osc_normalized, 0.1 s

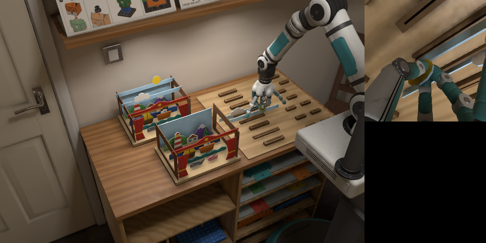R 558 61 71, 0 0 -100, 100 0 0, 1, tips 0 -7 146, 105 -34 136, 7 8 147, -5 7 149, -106 -34 135. Base. Camera -556 977 1213, 69 -31 -66, -44 -90 -3

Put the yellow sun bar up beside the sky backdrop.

[0.052, 0.043, 0.098, 0.000, 0.000, 0.000, 1.00, 0.000, 0.000, 0.000, -0.010, 0.003, 0.006, 0.000, 0.000, 0.000, 0.000, 0.000, 0.000, 0.008, 0.002, 0.004, 0.000, 0.000, 0.000]
